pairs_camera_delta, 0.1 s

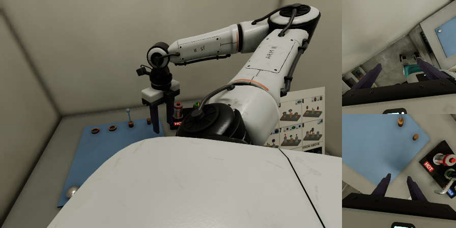R -30 43 574, 1 80 60, 70 -43 57, 59. L -278 152 -183, 0 80 60, 18 -59 79, 128. Base. Head -79 37. Camera 1391, 0 -80 -60

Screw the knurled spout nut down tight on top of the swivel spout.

R: position x=-42 y=+26 z=-28 rotation rx=-0.5 ry=-1.1 rz=-0.2 | L: position x=+0 y=+0 z=+0 | base forward=+0 left=+0 turn_left=+0.0
